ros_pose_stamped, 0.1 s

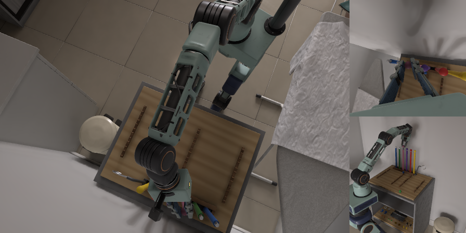R 727 244 361, 28 50 -82, 60 -75 -26, 21. Base. Camera 647 159 1100, -17 -14 -97, -60 80 -1
pose: {position: {x: 0.7272, y: 0.2440, z: 0.3609}, orientation: {x: -0.911, y: -0.282, z: -0.218, w: 0.208}}
gripper: {position: 0.0207}
base: {forward: 0.0000, left: 0.0000, turn_left: 0.000}

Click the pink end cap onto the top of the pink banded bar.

pose: {position: {x: 0.7270, y: 0.2426, z: 0.3579}, orientation: {x: -0.911, y: -0.282, z: -0.218, w: 0.207}}
gripper: {position: 0.0000}
base: {forward: 0.0000, left: -0.0002, turn_left: 0.000}
